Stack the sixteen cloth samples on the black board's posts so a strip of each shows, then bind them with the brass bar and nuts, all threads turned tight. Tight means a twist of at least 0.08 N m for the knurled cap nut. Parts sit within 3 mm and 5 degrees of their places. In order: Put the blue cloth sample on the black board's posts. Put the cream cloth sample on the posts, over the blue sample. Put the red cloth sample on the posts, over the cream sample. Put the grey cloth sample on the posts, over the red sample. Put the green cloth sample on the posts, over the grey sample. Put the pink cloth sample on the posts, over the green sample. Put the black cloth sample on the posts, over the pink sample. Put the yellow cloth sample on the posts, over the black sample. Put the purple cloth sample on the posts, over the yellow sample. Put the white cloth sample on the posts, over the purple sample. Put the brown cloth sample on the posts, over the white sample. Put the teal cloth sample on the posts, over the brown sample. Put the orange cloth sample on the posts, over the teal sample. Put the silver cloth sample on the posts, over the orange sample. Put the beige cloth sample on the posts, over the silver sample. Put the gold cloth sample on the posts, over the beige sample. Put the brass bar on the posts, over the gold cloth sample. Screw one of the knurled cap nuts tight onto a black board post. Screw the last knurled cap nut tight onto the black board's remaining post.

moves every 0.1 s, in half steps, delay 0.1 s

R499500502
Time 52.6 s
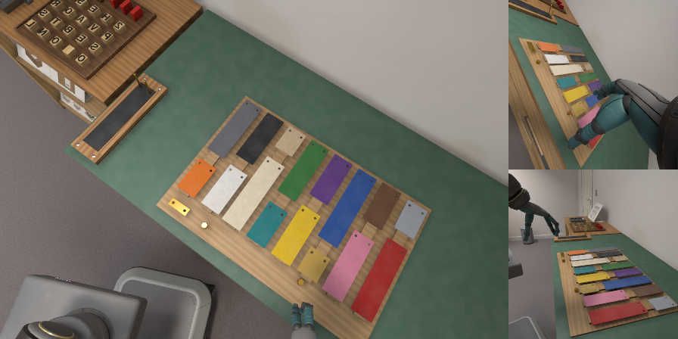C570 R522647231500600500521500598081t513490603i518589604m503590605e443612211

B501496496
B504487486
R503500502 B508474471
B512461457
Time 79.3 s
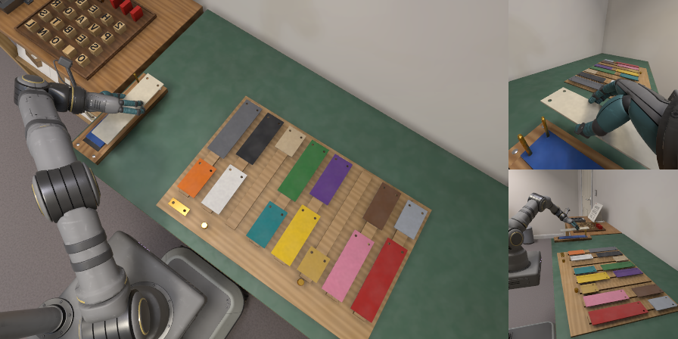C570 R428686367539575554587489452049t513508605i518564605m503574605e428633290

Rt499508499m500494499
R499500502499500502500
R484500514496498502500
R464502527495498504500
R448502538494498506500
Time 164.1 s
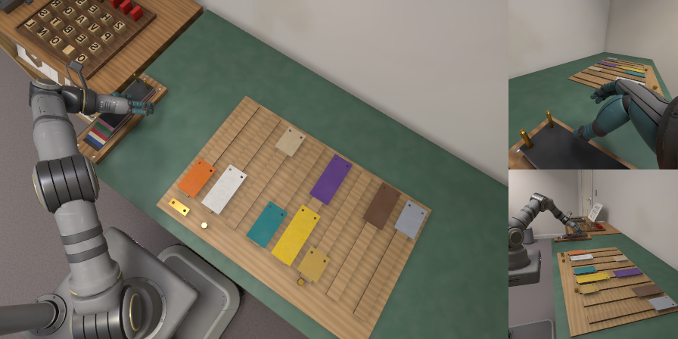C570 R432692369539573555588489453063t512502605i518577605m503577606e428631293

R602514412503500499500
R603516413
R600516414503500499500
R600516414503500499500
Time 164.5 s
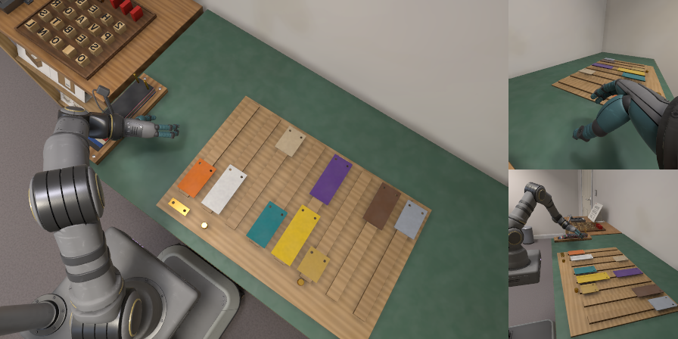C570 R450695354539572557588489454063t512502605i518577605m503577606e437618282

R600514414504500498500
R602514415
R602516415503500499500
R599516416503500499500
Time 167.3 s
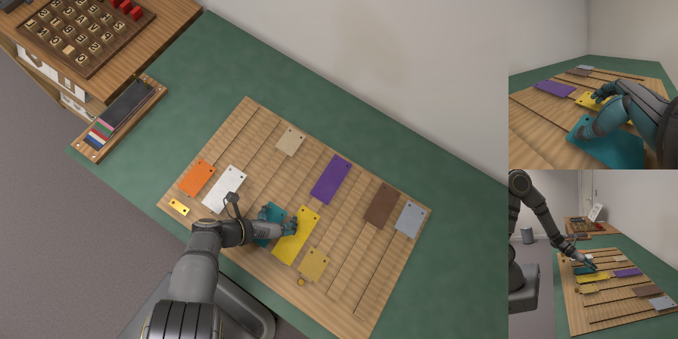C570 R527701294540569560588489454063t512502605i518577605m503577606e483607237

B500465500
B500478499
hold
hold
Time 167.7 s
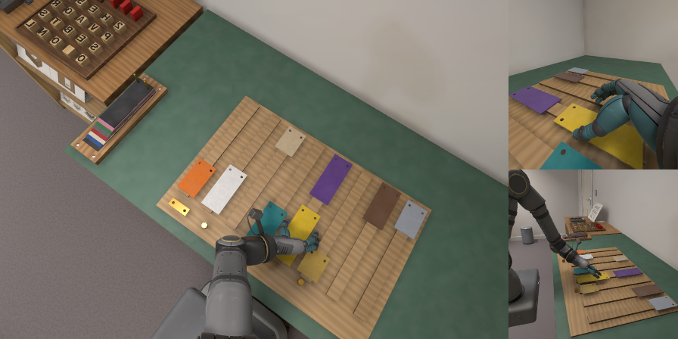C570 R538701286540569560588490453063t512502605i518577605m503577606e496607228

hold
hold
hold
hold
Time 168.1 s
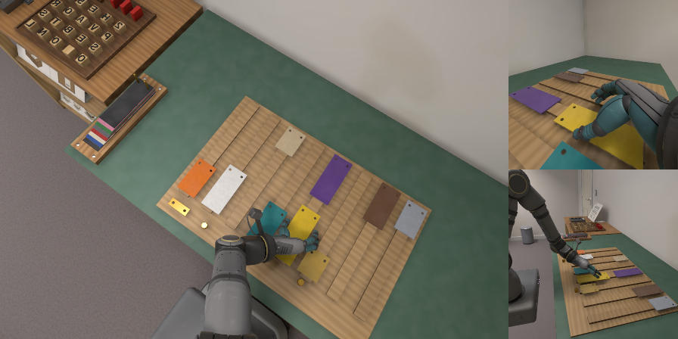C570 R538701286540569560588489453063t512502605i518577605m503577606e496607228

R502502501
R500512500
R499522502502498501500
R500526500
R500524500
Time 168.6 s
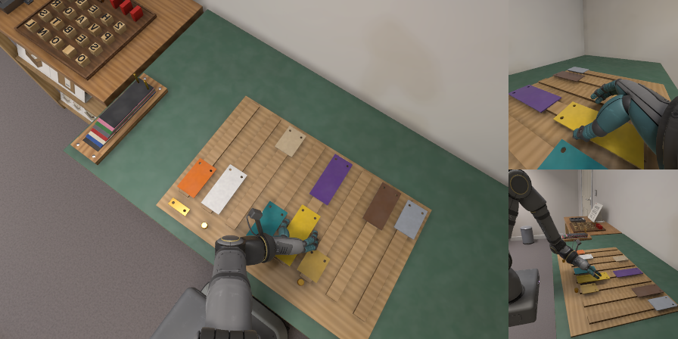C570 R537703286540569560588490454063t512502605i518577605m503577606e497608229

R503520499
R502516501
hold
hold
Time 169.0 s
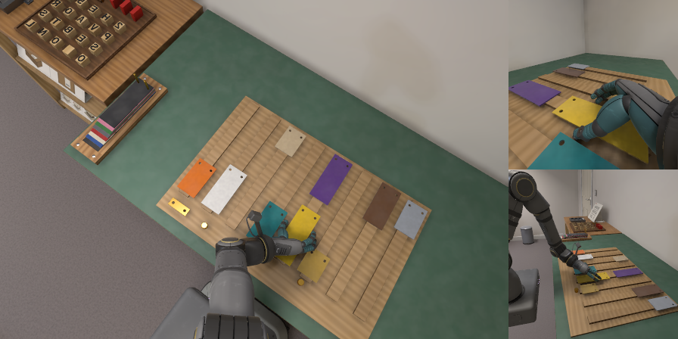C570 R537707287540569561588490454063t512502605i518577605m503577606e498610233

hold
hold
hold
R501500498
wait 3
R503500499t500504500i500495500m500495500
Rt500509500i500490500m500489500
Rt500510500i500489500m500488500
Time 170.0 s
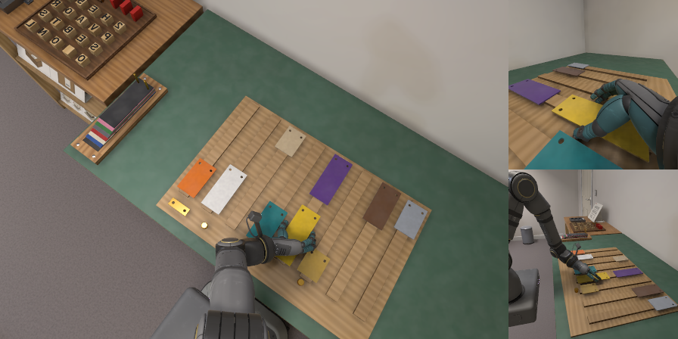C570 R537708286539569561588490454056t512505605i518572606m503573606e498610233

Rt500502500m500495500
Rt500502500i500502500m500500499
Rt500506500i500502500m500499499
R501488498
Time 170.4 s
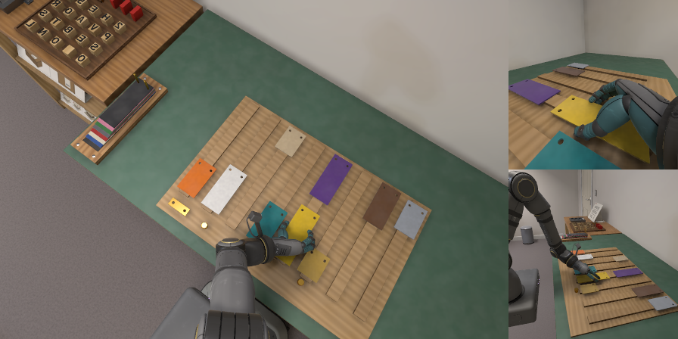C570 R537708286539569561588490454053t513505605i518568606m503573605e498610233

R501466498t500508500i500498500m500495500
R501434498i500497500m500494500
R502404501497502501500m500493499
R498382503
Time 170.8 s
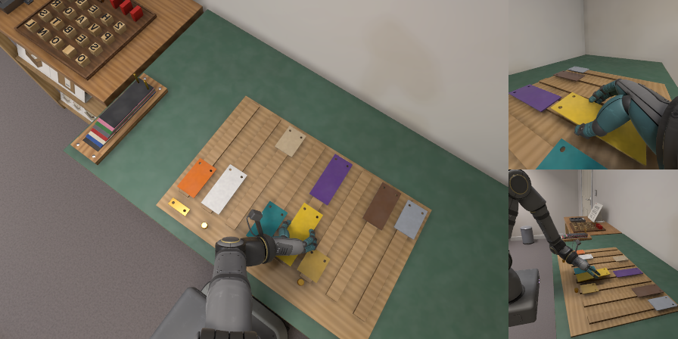C570 R537698286540569561588490454050t513507605i518566606m503573606e495606224

R492372509497502501500i500498500m501493499
R477376521497500501500
R459388540496500502500
R438408558
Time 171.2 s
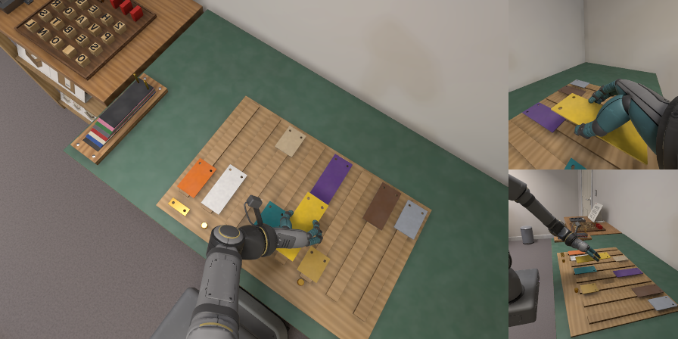C570 R535679288540570559588490454050t513507605i518565606m503573606e491603211

R420436575496502502500
R411458583
R403476588497502501500
R402482590497500501500
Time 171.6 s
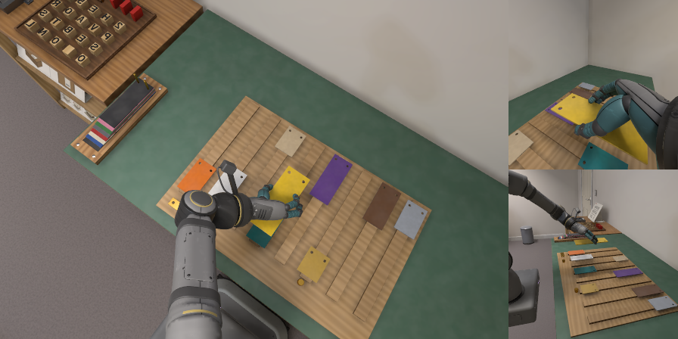C570 R519667303540572557587490453050t513507605i518565606m503573606e490604218

R402486590497500501500
R403486588497500501500
R403486588497500501500
R403496588499500502500
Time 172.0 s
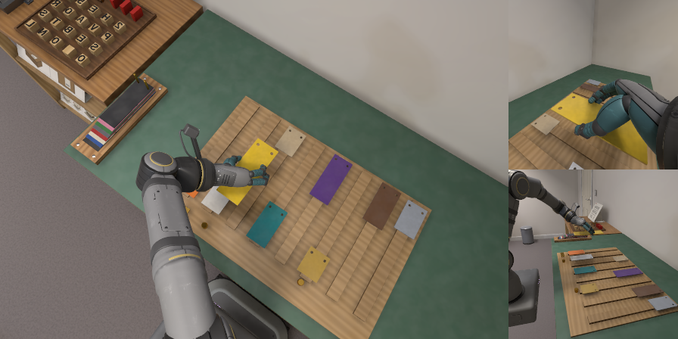C570 R503665317540573555587489452050t513507605i518564606m503573606e489609231

R404512586499500502500
R416542578499500502500
R435576559499500502500t499507499
R460598538499500502500
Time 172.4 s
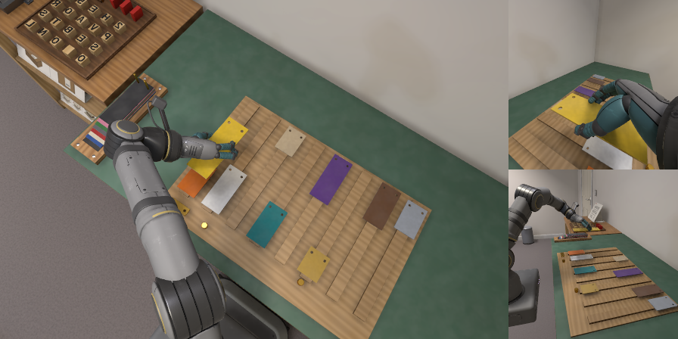C570 R487669331539575553587489452050t513507605i518564606m503573606e483621248

R481600519
R496578507
R502544501
hold
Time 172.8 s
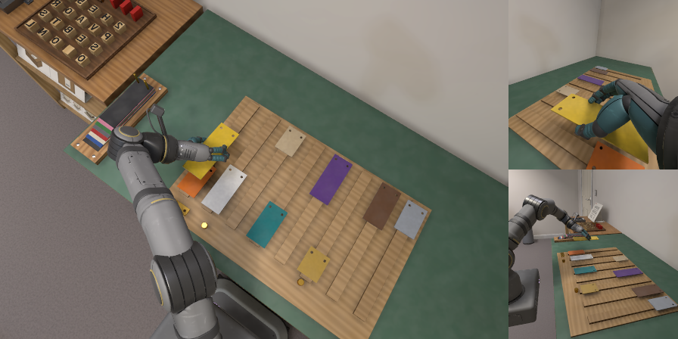C570 R483686335539575553587489452049t512507604i518564606m503573606e479632256

hold
hold
hold
B500503500
B500512500
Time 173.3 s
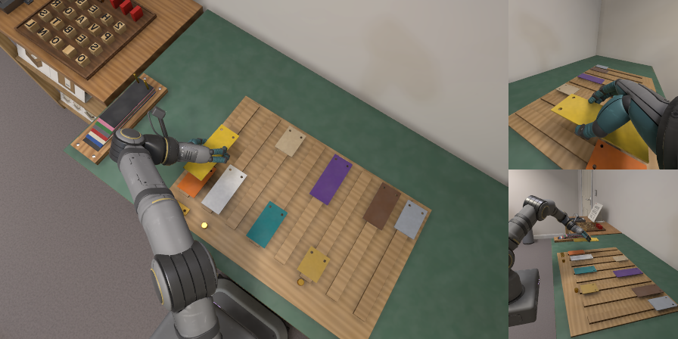C570 R483686335539575553587489452049t512507604i518564606m503573606e479632256

B500525500
B500538500
B500549499
B500557499
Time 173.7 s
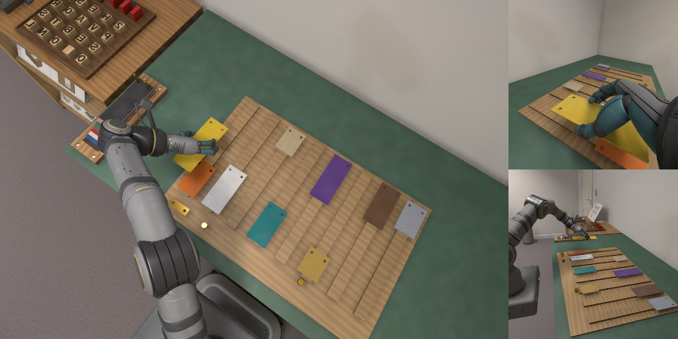C570 R474686342539575553587489452049t512507604i518564606m503573606e471632262

B500563499
B500566500
B500565500
B500561500
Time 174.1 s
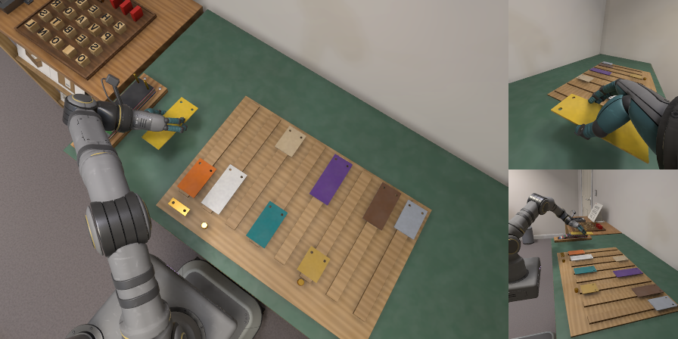C570 R450686359539575553587489452049t512507604i518564606m503573606e446632280

B500555499
B500546499
B500534500
B500521500
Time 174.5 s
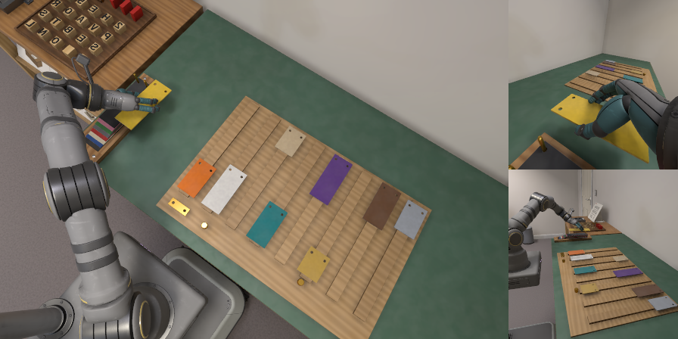C570 R435686370539575553587489452049t512507604i518564606m503573606e433632290

hold
hold
hold
hold
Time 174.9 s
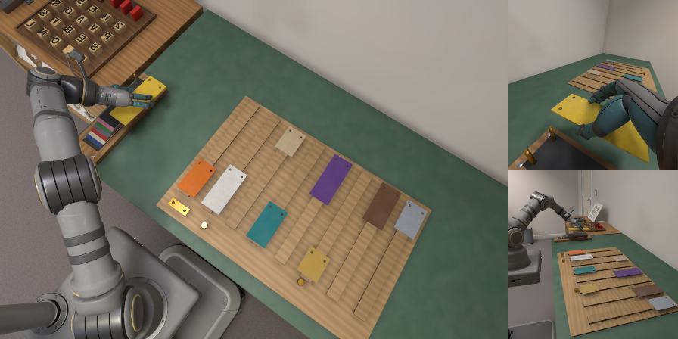C570 R433686372539575553587489452049t512507604i518564606m503573606e428632293

hold
hold
R480500513
R460502527503500499500
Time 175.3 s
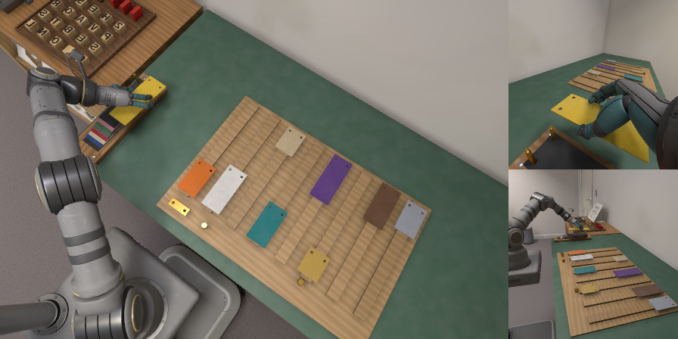C570 R433686372539575553587489452049t512507604i518564606m503573606e428632293

R442506540504498498500
R441508541505498496500
R454508533
R467510522
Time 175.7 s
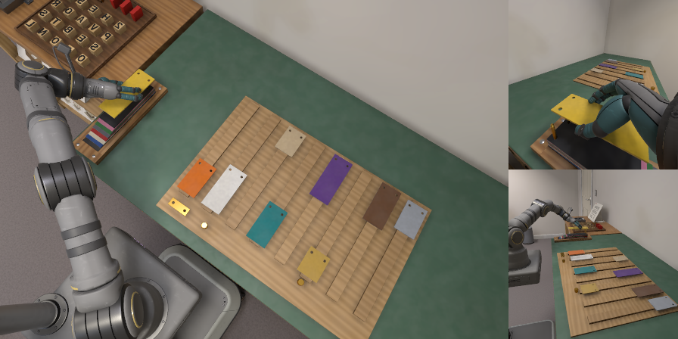C570 R423687379540574554587489452049t512507604i518564606m503573606e421642297

R484510511
R495512504
R500508500
hold
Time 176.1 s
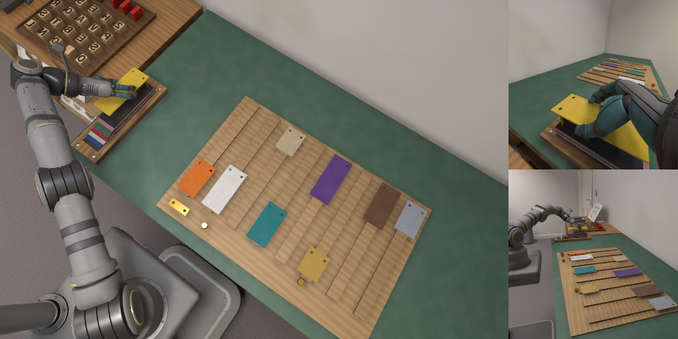C570 R420689381540573555587488452049t512507604i518564606m503573606e416651298

hold
hold
R503504499
R503508499503500499500
R501512498
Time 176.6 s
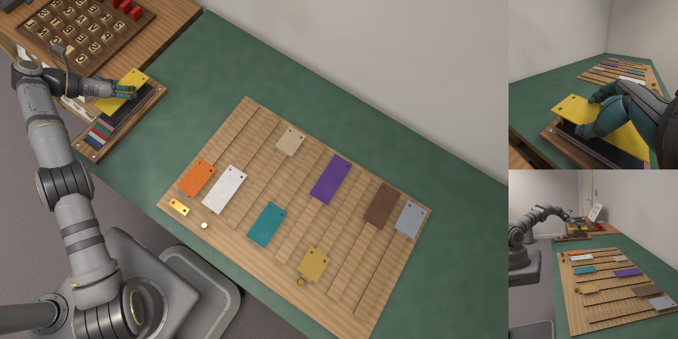C570 R420690381540573555587489452049t512507604i518564606m503573606e416651298

R501510498
R503506499
R503504502
R502502501
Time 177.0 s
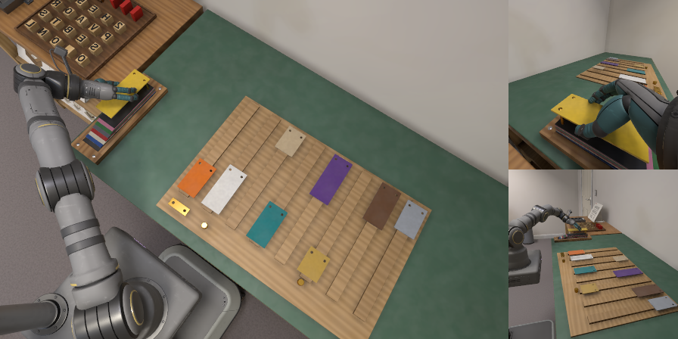C570 R420692381540572556587489452049t512507604i518564606m503573606e416652298

R500502500
R499500497
R500500496
R503500495
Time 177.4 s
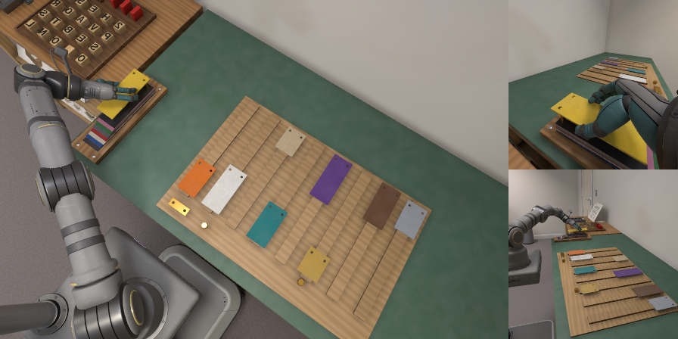C570 R420692381540572556587489452049t512507604i518564606m503573606e416652298

R506502499
R504502500
R502502501
hold
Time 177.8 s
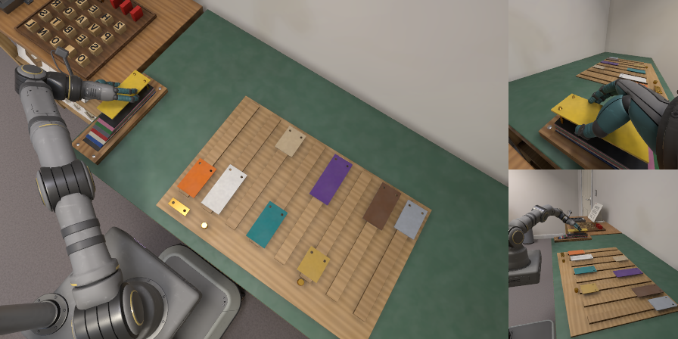C570 R420692381540572556587489452049t512507604i518564606m503573606e416652298

hold
hold
R503514499
R503530499497498501500
R503540499
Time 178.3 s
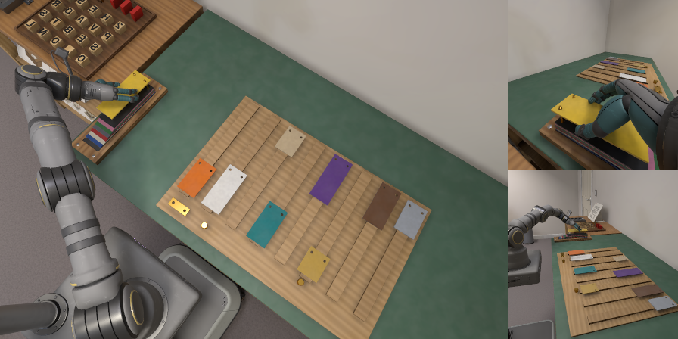C570 R420694381540572556587489452049t512507604i518564606m503573606e416653298

R503536499
R503524499
R501512498
hold
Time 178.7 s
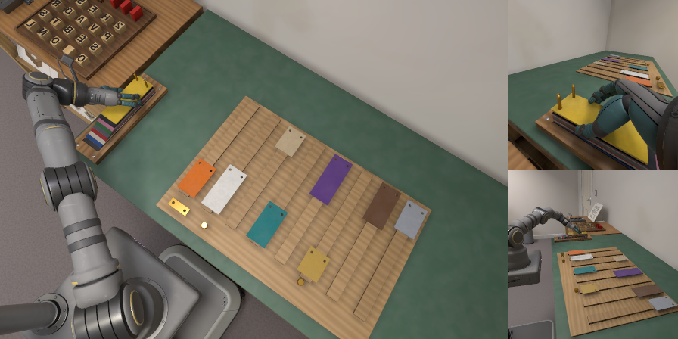C570 R420700381540573555587488453049t512507604i518564606m503573606e416655299

hold
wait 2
Rt500504500m500496499
Rt500501500m500499500
Rt500499500i500501500m500501500
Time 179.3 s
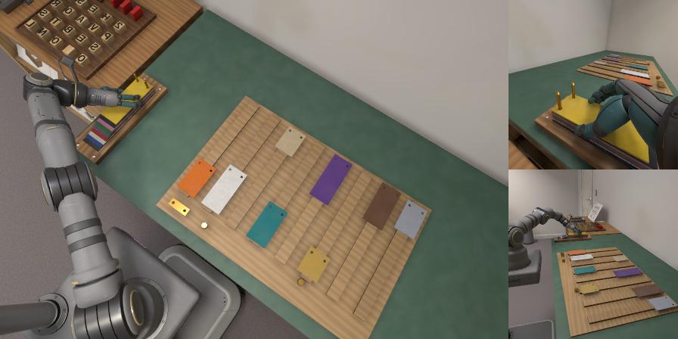C570 R420700381540573555587488453050t512507604i518564606m503573605e416655299

Rt500498500i500502500m500501500
Rt500498500i500503500m500502500
Rt500497500i500504500m500503500
Rt500493500i500510500m500507500
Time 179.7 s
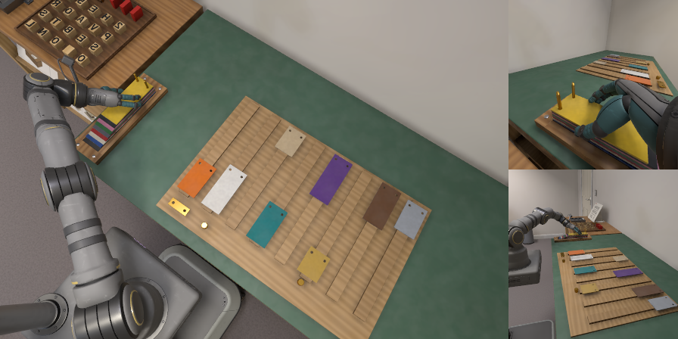C570 R420700381540573555587488453053t512505604i518566606m503575606e416655299

Rt500495500i500511500m500505500
Rt500497500m500501500
hold
R503492499
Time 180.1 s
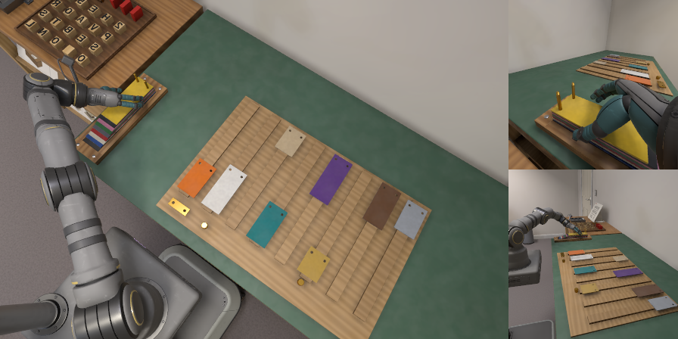C570 R420700381540573555587488453067t512500604i518577606m503580606e416655299

R506472499t500501500
R521454492
R555448480
R588454468502500501500
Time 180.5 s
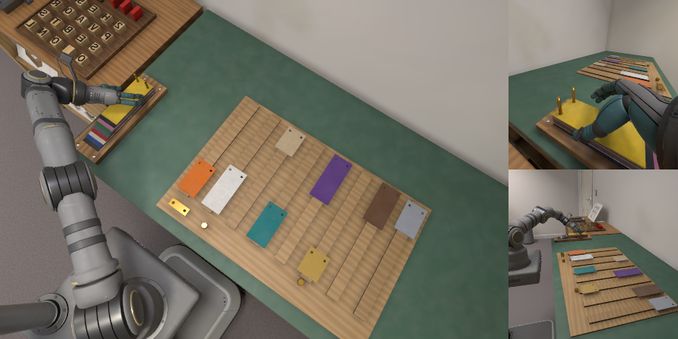C570 R421696381540573555587488453066t512500604i518578606m503579606e417652299

R612472456
R621488450
R623500449501502498500
R625504451
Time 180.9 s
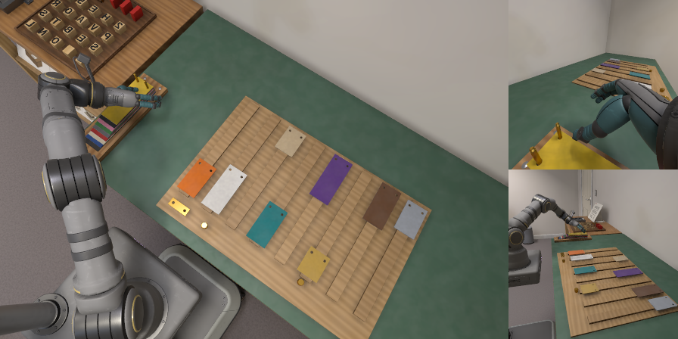C570 R440691373539572557588489453066t512500604i518578606m503579606e434630292

R627506452
R627506452500500500500
R625506451
R625506451
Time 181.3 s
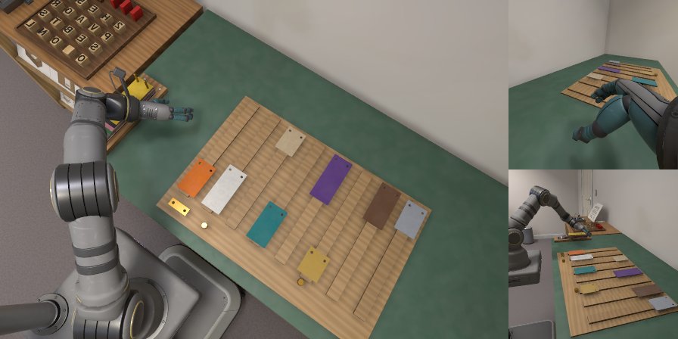C570 R459692366540572557587489453066t512500604i518578606m503579606e441623287

R625506451500500500500
R625506451
R624506452
R624506452503500499500
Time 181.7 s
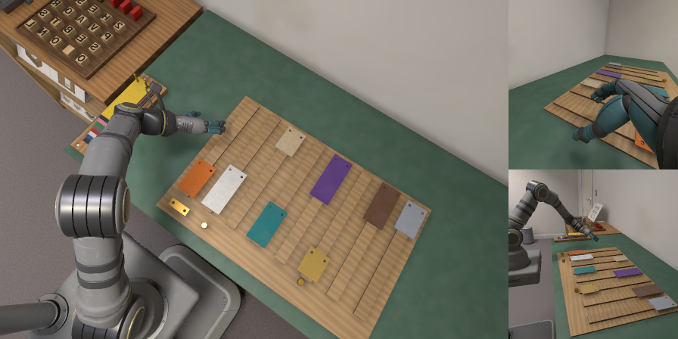C570 R481693357540571558588489453066t512500604i518578606m503579606e448617279

R624506452
R625506451
R625504451
R625506451
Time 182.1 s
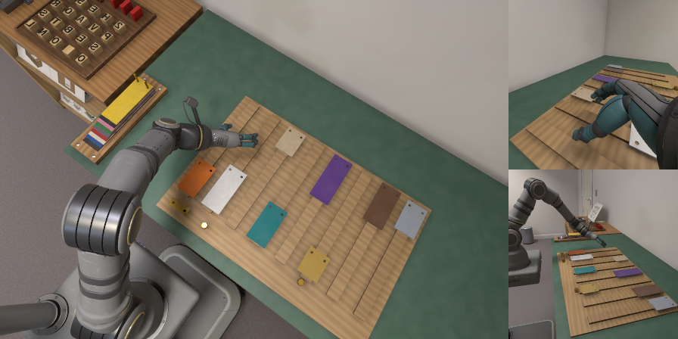C570 R506694348540570559588489453066t512500604i518578606m503579606e455614273

R624506452503500499500
R624506452
R624506452
R624506452
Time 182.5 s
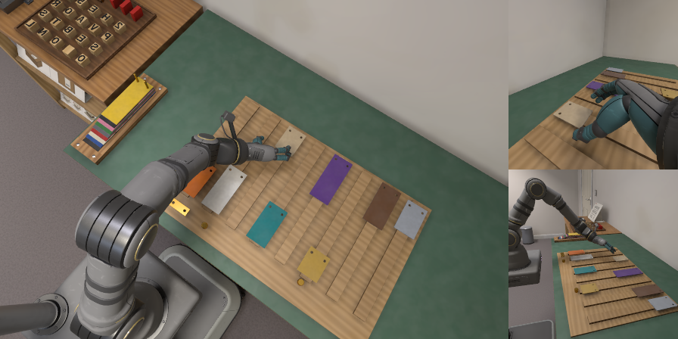C570 R527695339540570559588490453066t512500604i518578606m503579606e461614270

R625506451
R624506452503500499500
R622510451
R612516456
